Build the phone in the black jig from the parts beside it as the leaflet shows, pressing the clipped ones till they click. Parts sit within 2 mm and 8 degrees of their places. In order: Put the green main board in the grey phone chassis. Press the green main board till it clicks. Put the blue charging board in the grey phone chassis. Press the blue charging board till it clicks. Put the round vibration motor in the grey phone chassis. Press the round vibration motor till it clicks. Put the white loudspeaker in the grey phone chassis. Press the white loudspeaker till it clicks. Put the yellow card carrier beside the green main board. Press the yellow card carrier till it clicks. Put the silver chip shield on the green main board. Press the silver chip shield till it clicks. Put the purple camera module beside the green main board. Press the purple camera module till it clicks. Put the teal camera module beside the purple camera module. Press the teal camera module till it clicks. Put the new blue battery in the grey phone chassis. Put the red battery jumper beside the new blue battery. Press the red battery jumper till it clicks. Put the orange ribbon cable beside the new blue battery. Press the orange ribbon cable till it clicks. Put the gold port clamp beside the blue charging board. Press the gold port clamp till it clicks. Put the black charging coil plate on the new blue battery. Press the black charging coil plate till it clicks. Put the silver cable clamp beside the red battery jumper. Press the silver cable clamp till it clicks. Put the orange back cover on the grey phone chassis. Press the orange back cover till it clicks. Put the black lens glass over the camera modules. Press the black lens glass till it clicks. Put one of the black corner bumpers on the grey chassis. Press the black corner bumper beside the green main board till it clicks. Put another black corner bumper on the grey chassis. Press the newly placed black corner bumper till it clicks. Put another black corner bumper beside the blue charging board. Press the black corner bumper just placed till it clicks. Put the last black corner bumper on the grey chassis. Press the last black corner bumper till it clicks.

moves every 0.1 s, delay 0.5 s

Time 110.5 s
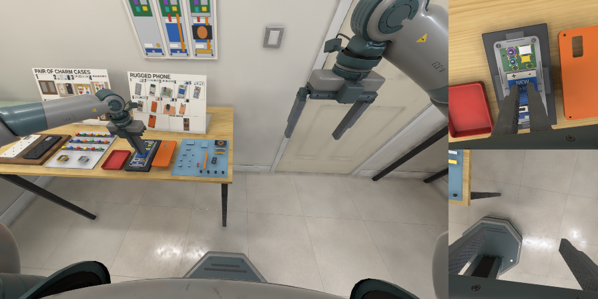C548 R565574334500600500600500494128e637544310 L403634371500600500600500494014e354552303

hold
hold
L499503498
L498502497500499500500
L498502496
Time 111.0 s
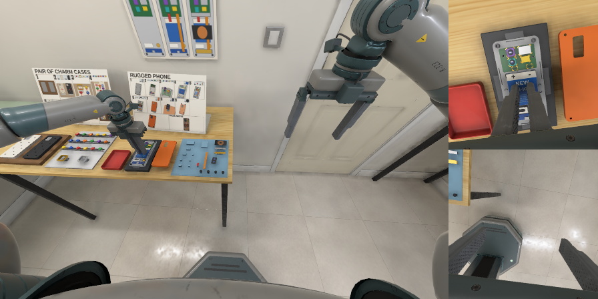C548 R565574334500600500600500494128e637544310 L403636371500600500600500494014e354553303

hold
hold
hold
L500500499
hold
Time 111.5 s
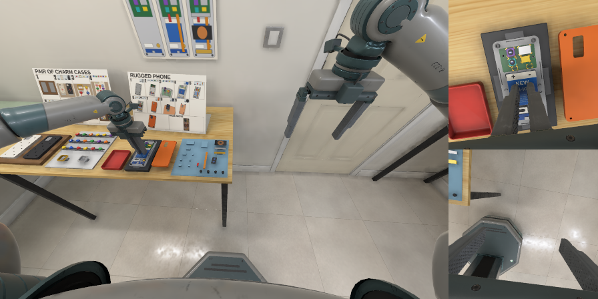C548 R565574334500600500600500494128e637544310 L403636371500600500600500494014e353553303

hold
L500495499
L501490499
L509483497
L520478495
L536478491
L549481489
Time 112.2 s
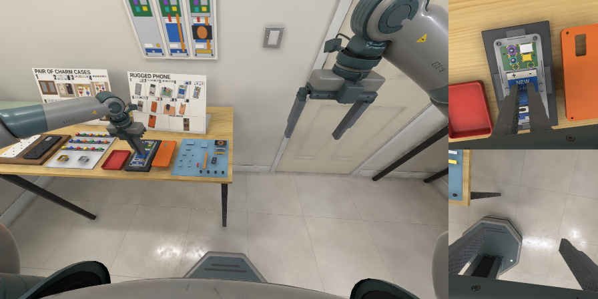C548 R565574334500600500600500494128e637544310 L403636370500600500600500495014e353553302

L558487487
L562491486e525496532
L564495486e528496533
L564497485
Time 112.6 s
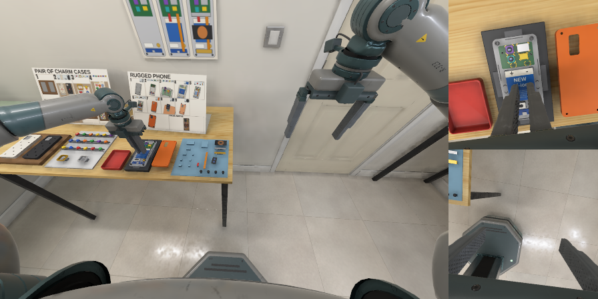C548 R565574334500600500600500494128e637544310 L406631369500600500600500495014e354551304

L564500485
L564502485
L564505485
L563508485
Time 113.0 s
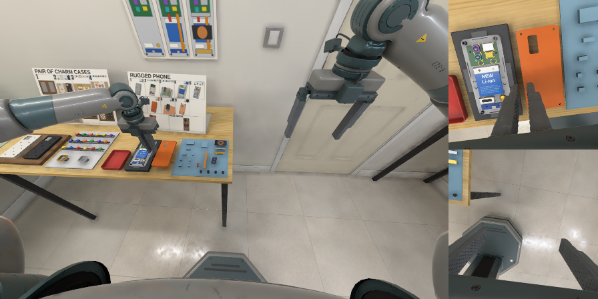C548 R565574334500600500600500494128e637544310 L425627365500600500600500495014e361550313

L559512486e542507531
L553515488500499499500
L540518490
L526518493
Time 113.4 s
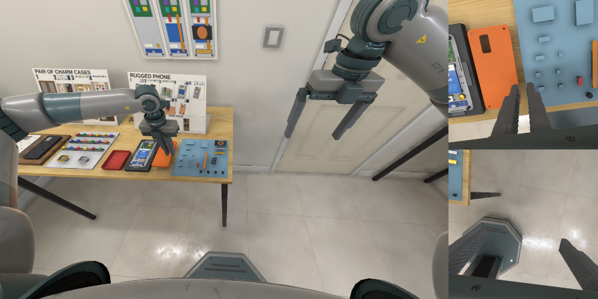C548 R565574334500600500600500494128e637544310 L446627361500600500600500495014e373551324

L512513496
hold
L501501499
hold
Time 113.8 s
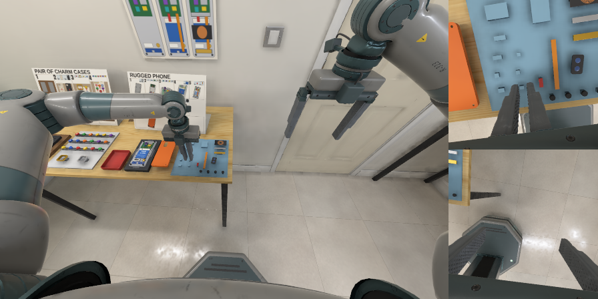C548 R565573334500600500600500494128e637544310 L466631356500600500600500495014e386553333

hold
L500504499
L499509499
L499510499
